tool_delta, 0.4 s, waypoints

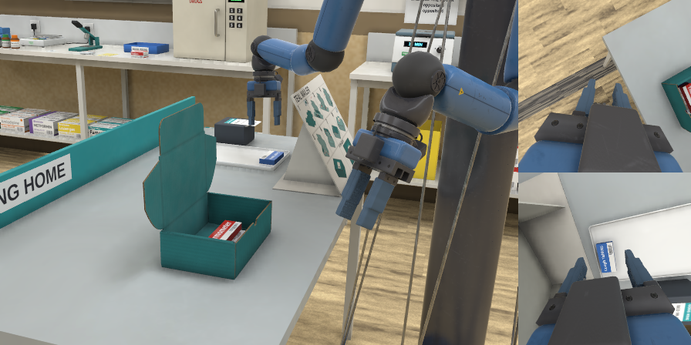R 26 408 1760, 3 98 -20, -94 10 33, 72. L 152 326 806, -38 89 -25, -55 0 83, 34. Base. Camera 546, 1 31 95, 100 -2 0

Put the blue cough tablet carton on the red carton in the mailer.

R447492551502503501500 L500500500 B500500500
